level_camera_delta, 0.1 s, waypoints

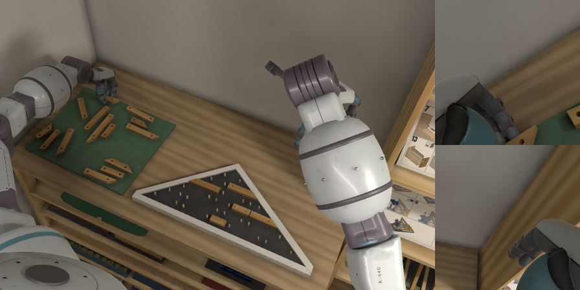R 266 823 728, 0 100 0, 78 0 62, 119, tips 21 -14 152, 30 130 154, 6 130 155. L -385 1361 1338, -2 100 0, -39 -1 -92, 19, tips 21 -37 153, 34 -77 155, 10 -77 155. Base. Camera 1391, 3 78 63, 100 -3 0

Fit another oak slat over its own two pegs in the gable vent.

R499500500 L500488500500500499485t500496499i500502499m500503500 B500500500
